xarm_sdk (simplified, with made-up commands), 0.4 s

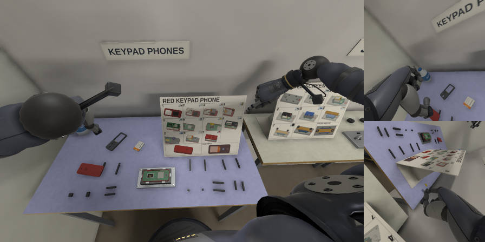R 468 -527 172, 35 -26 -90, 17 96 -21, 0, tips 33 78 94, 29 110 121, 5 40 64, -10 38 59, -22 37 54. L 479 140 284, 25 0 -97, -89 -39 -23, 28, tips 16 -17 107, 16 -77 108, 6 -44 74, -10 -40 66, -22 -39 59. Base. Head -19 49. Camera 124 -26 609, 62 -21 -75, -32 -95 0
right.set_servo_cartesian([468.3, -527.3, 172.2, -166.7, 22.2, 175.2])
right.set_gripper_position(0)
right.move_thumb(32.8, 77.9, 94.5)
right.move_index(29.0, 110.0, 121.4)
right.move_middle(5.1, 40.5, 64.4)
right.move_ring(-10.1, 38.0, 58.5)
right.move_little(-22.2, 37.2, 54.3)
left.set_servo_cartesian([479.5, 139.8, 284.1, -166.8, -5.7, -67.9])
left.set_gripper_position(247)
left.move_thumb(16.0, -17.3, 106.8)
left.move_index(16.1, -76.7, 107.8)
left.move_middle(6.3, -43.6, 74.1)
left.move_ring(-10.0, -40.2, 65.6)
left.move_little(-21.7, -39.4, 59.4)
base.move(0.0, 0.0, 0.0)
head.move(-18.9, 48.7)

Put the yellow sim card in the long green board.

right.set_servo_cartesian([524.8, -491.8, 98.2, -169.6, 33.1, 170.7])
right.move_thumb(33.1, 78.2, 94.4)
right.move_index(29.1, 109.8, 121.8)
right.move_middle(5.2, 40.1, 64.9)
right.move_ring(-10.2, 38.1, 58.4)
right.move_little(-22.0, 37.3, 54.2)
left.set_servo_cartesian([479.6, 140.4, 284.1, -166.8, -5.7, -67.9])
left.set_gripper_position(248)
left.move_thumb(16.5, -16.9, 106.7)
left.move_index(15.9, -76.4, 107.9)
left.move_middle(6.3, -43.7, 74.2)
left.move_ring(-10.0, -40.2, 65.8)
left.move_little(-21.5, -39.4, 59.5)
head.move(-18.8, 48.7)
